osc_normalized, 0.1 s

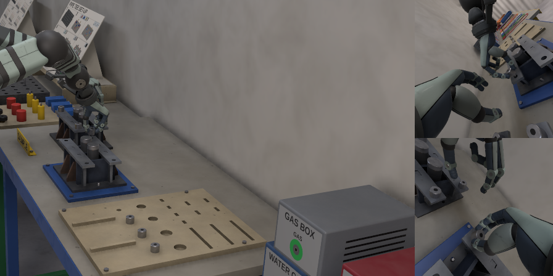R 591 20 977, -13 17 -98, 99 5 -12, 15, tips 12 24 104, 20 51 105, 5 53 105, -8 36 47. L 634 106 1020, 7 -34 -94, -19 92 -35, 50, tips 13 -8 104, 20 -71 105, 5 -71 106, -8 -34 55. Base. Camera -308 -1729 1645, 58 75 -33, 80 -59 7

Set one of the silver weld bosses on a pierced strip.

[0.000, -0.002, -0.002, 0.000, 0.000, 0.000, 0.99, 0.000, 0.000, 0.000, 0.000, 0.000, 0.000, 0.000, 0.000, 0.000, 0.000, 0.000, 0.000, 0.000, 0.000, 0.000, 0.000, 0.000, 0.000, -0.24, 0.000, 0.000, 0.000, 0.000, 0.000, 0.000, 0.000, 0.000, 0.000, 0.000, 0.000, 0.000, 0.000, 0.000, 0.000]
